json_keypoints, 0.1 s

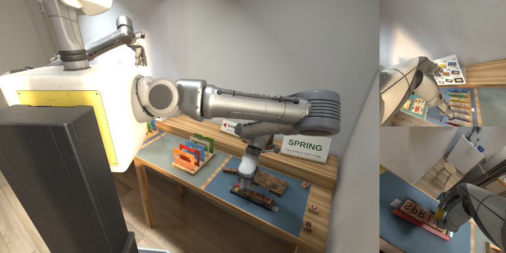R 217 -533 75, 9 -6 -99, -84 53 -11, 27, tips 15 28 134, 26 71 135, 7 71 135, -11 47 60. L 688 56 523, 0 0 -100, -100 0 0, 104, tips 9 10 133, 25 -112 135, 6 -113 135, -11 -113 131. Base. Camera -435 -365 701, 88 11 -45, 11 -99 -3
{"right": {"points": [205.9, -526.1, 194.5, 236.5, -545.8, 77.8, 197.2, -521.0, 72.7], "thumb": [14.9, 28.2, 133.8], "index": [26.0, 70.9, 135.2], "middle": [7.3, 71.2, 135.0], "ring": [-10.8, 47.0, 60.1]}, "left": {"points": [688.6, 55.6, 643.0, 626.6, 55.9, 523.1, 750.3, 55.9, 522.9], "thumb": [8.8, 9.9, 133.1], "index": [24.9, -112.5, 134.8], "middle": [6.5, -112.5, 135.3], "ring": [-11.4, -113.3, 131.3]}, "base": [0.0, 0.0, 0.000]}

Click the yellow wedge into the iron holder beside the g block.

{"right": {"points": [231.3, -490.4, 187.9, 259.2, -507.0, 71.3, 232.6, -490.2, 66.9], "thumb": [16.2, 45.5, 129.1], "index": [24.5, 61.4, 132.4], "middle": [6.7, 62.1, 131.8], "ring": [-10.8, 46.4, 60.4]}, "left": {"points": [689.1, 55.8, 642.8, 626.9, 56.1, 522.9, 750.6, 56.1, 522.6]}, "base": [0.0, 0.0, 0.001]}
